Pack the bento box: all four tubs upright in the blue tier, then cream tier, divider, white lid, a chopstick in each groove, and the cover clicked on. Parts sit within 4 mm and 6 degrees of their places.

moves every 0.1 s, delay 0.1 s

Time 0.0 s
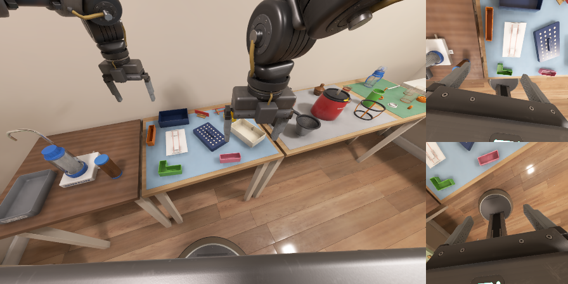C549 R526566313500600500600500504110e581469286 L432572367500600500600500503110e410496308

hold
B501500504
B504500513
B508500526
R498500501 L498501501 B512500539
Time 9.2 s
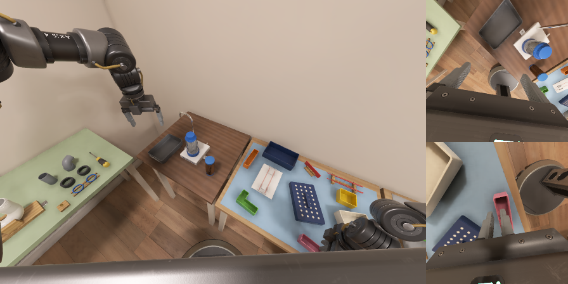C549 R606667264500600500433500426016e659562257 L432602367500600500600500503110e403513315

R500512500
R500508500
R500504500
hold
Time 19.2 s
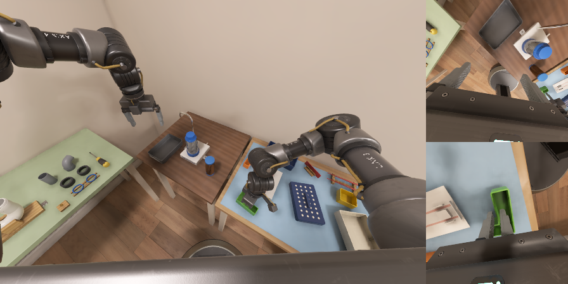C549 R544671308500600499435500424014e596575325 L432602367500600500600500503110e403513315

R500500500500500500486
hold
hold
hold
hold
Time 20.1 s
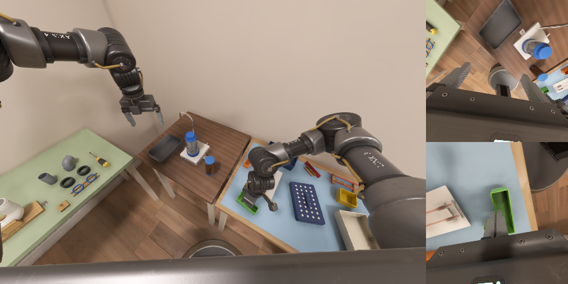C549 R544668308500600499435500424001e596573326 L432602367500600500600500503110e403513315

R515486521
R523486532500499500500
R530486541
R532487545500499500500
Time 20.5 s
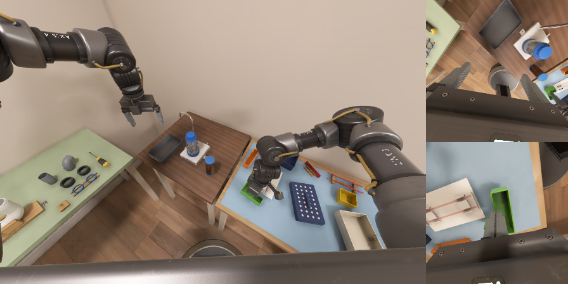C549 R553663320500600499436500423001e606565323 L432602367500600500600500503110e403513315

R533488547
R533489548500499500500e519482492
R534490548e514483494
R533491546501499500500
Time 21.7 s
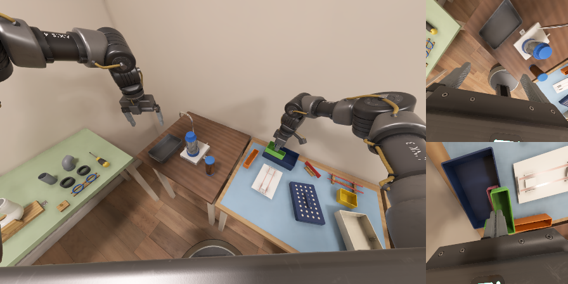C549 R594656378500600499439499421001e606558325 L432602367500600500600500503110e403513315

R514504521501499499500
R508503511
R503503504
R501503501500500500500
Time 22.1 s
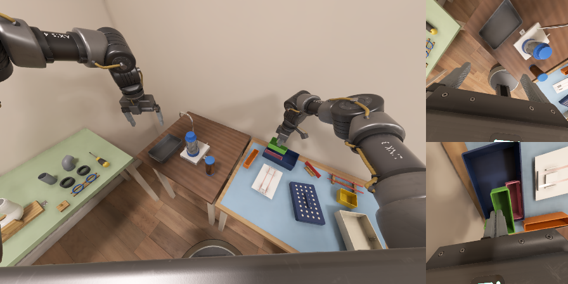C549 R598657383500600500440500420001e599561327 L432602367500600500600500503110e403513315

hold
hold
hold
hold
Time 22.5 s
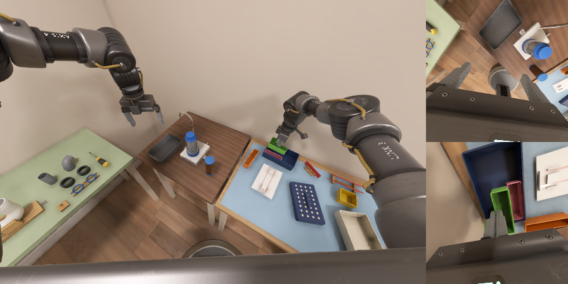C549 R598658384500600500440500420001e599561327 L432602367500600500600500503110e403513315

hold
R500502499
R500505499
R500510499
R500515500
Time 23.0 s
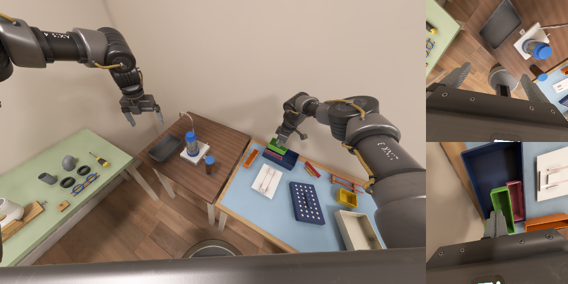C549 R598660383500600500440500420001e598563327 L432602367500600500600500503110e403513315

R500518500
R500519500
R500517499
R500514500
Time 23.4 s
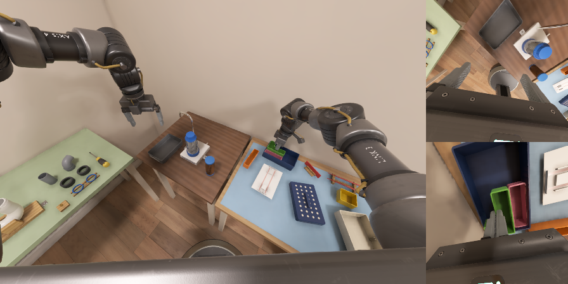C549 R598668383500600500440500420001e594569327 L432602367500600500600500503110e403513315

R500509500
R500505500
hold
hold
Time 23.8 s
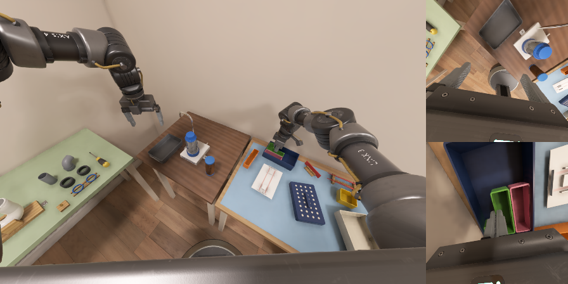C549 R598670383500600500440500420001e592572327 L432602367500600500600500503110e403513315

R500500500500500500513
hold
hold
hold
R500499500
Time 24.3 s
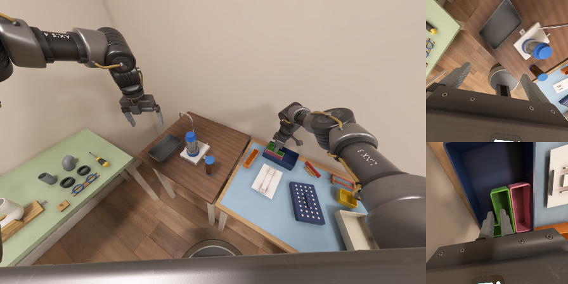C549 R598670383500600500440500420014e592572327 L432602367500600500600500503110e403513315

R500493500
R500484500
R498473499500502500500
R496466498500506500500
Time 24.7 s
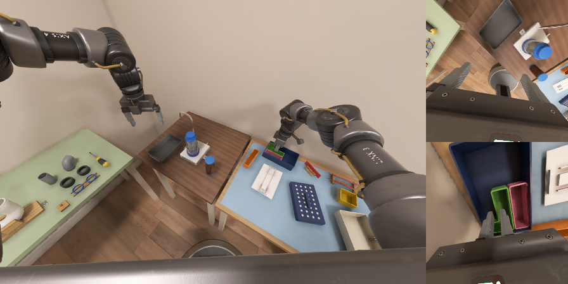C549 R598664383500600500439500421014e596566327 L432602367500600500600500503110e403513315

R489475496500514501500
R483490493500522501500
R479500491499528500500
R477502492499531500500
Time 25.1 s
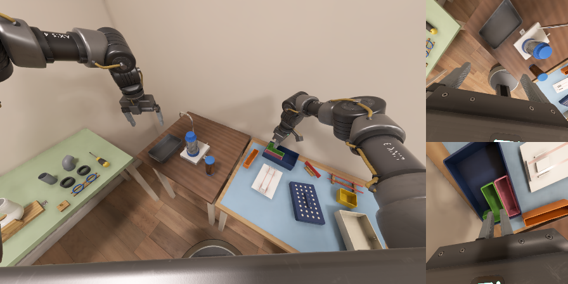C549 R591658381500600500419500441014e601562326 L432602367500600500600500503110e403513315

R476503492500532500500
R476504491500532500500
R476504491500533500500
R475505491500533500500
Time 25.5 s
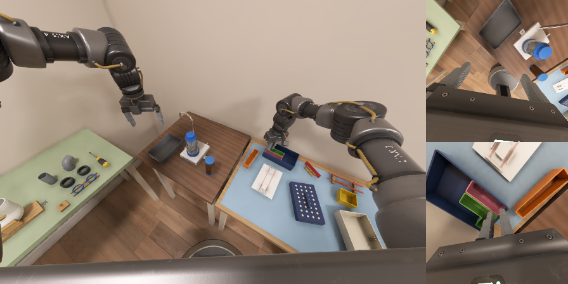C549 R581660378500600500401500484014e601565326 L432602367500600500600500503110e403513315

R476505492500532500500
R476506491500532500500
R476506491500532500500
R476506491500531500500
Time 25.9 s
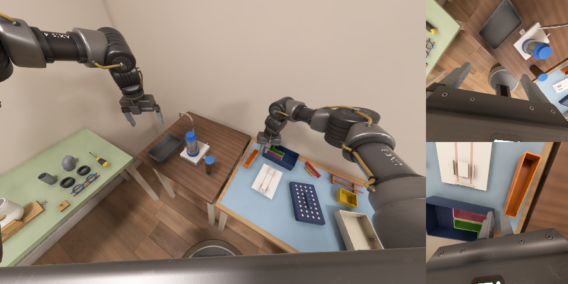C549 R572662374500600500405500530014e599570325 L432602367500600500600500503110e403513315

R479505493500528500500
R483504494500523500500
R489504496500515500500
R494503498500507500500
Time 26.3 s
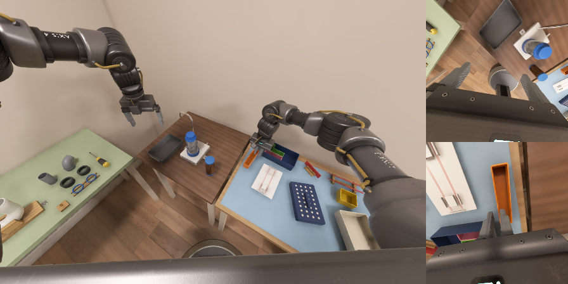C549 R564664372500600500419500559014e597574326 L432602367500600500600500503110e403513315

R498502499500503500500
hold
hold
R501499500
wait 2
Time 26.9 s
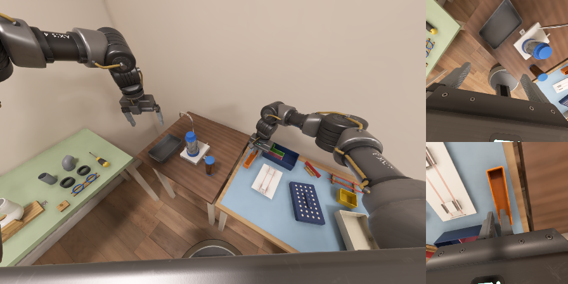C549 R564664372500600500421500561014e596574326 L432602367500600500600500503110e403513315

hold
R500505500
R500510500
R500514499500499501500
R500513500
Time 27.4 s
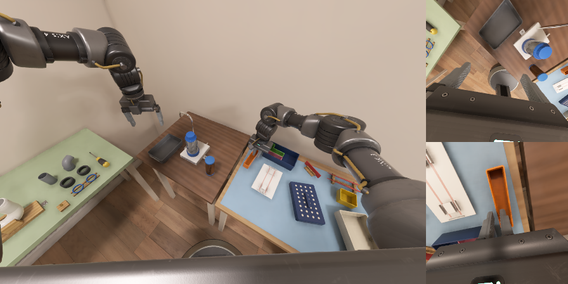C549 R564668372500600500421500561014e596576325 L432602367500600500600500503110e403513315

R500511499500500500500
R500507500500500500486
R500504500
hold
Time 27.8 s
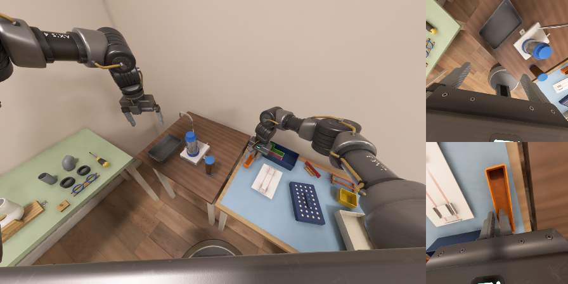C549 R564671372499600500420499561002e595578325 L432602367500600500600500503110e403513315

hold
R500499500
R500493500
R500484500
R502474500500503500500e509479503
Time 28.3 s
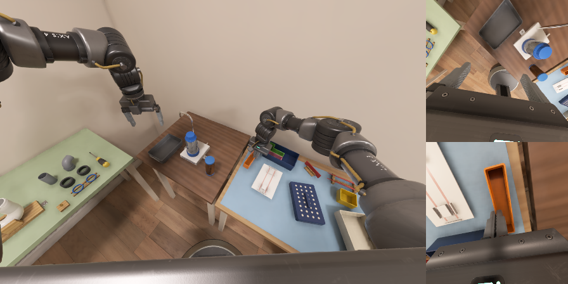C549 R564669371499600500420499561001e596576325 L432602367500600500600500503110e403513315

R507467500500506500500e513471503
R515466501500514500500e516470501
R524470501500522500500e519471499
R530478501500528500500e520474497
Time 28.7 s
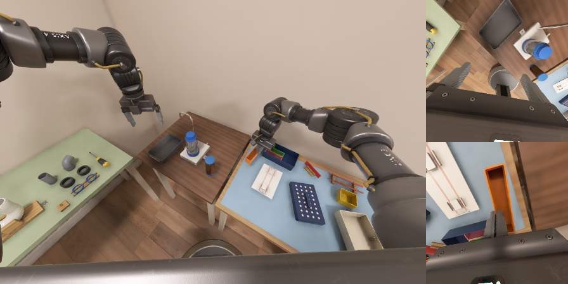C549 R568657372500600501430499571001e602564325 L432602367500600500600500503110e403513315

R534486501499531500500e518481495
R534493502499532500500e516491493
R534498502500531500500e515493494
R534502502500531500500
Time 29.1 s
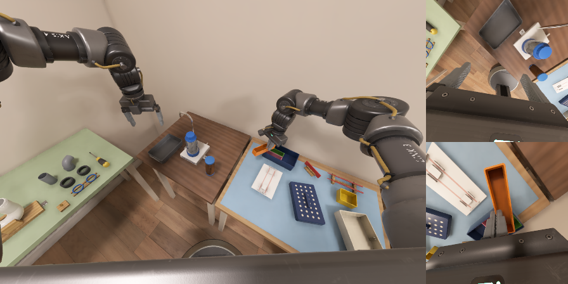C549 R580651372500600500462500592001e608559324 L432602367500600500600500503110e403513315

R534502502500532500500
R534504502500532500500
R535505501500532500500
R534506501500531500500
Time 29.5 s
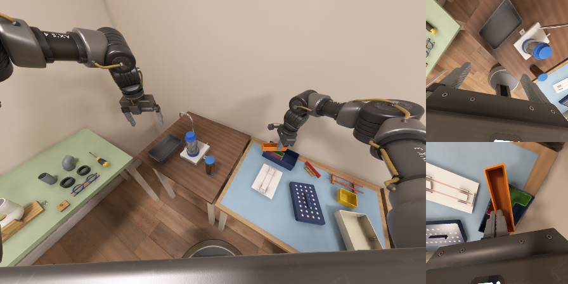C549 R596653373499600500512500599001e615561320 L432602367500600500600500503110e403513315

R533506502500530499500
R528506502500526499500
R523506501500522500500
R515506501501515500500
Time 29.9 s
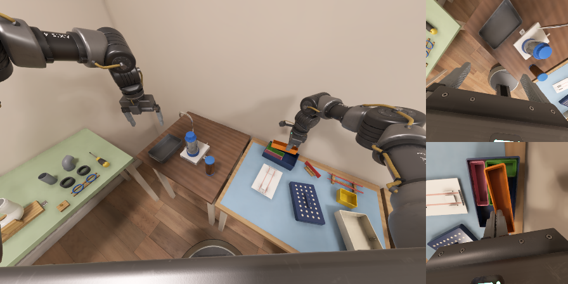C549 R609655374500600500551500586001e616564318 L432602367500600500600500503110e403513315

R508505500501507500500
R503504500500503499500
R501503500
R499502500500500500500
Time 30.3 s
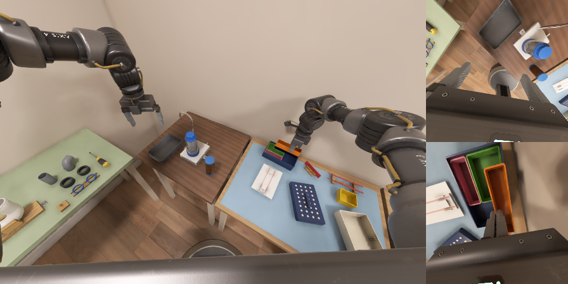C549 R612658374500600500560500580001e616566318 L432602367500600500600500503110e403513315

hold
hold
hold
hold
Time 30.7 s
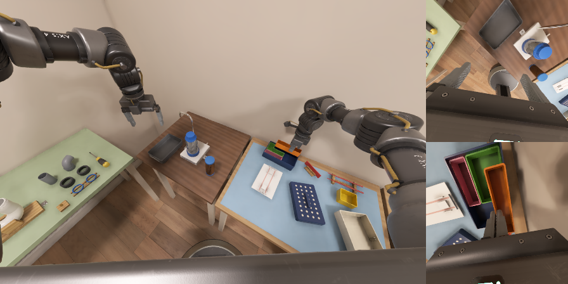C549 R612658374500600500560500580001e616566318 L432602367500600500600500503110e403513315

hold
R500501500
R500504499
R500510499
R500515500
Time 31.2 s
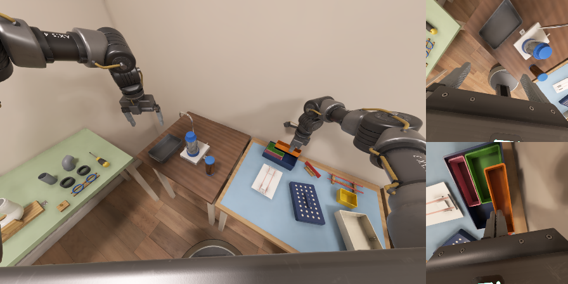C549 R612660374500600500560500580001e616567318 L432602367500600500600500503110e403513315

R500518500
R499518500
R500516499
R500513500
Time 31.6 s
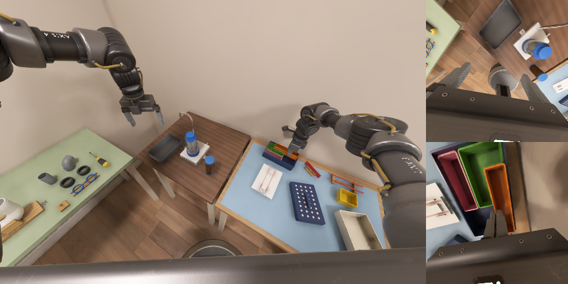C549 R612667374500600500560500580001e613572319 L432602367500600500600500503110e403513315

R500509500
R500505500
hold
hold
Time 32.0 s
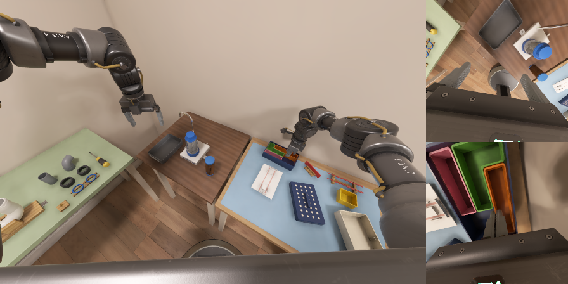C549 R612670374500600500560500580001e611573319 L432602367500600500600500503110e403513315

hold
R500500500500500500513
hold
hold
hold
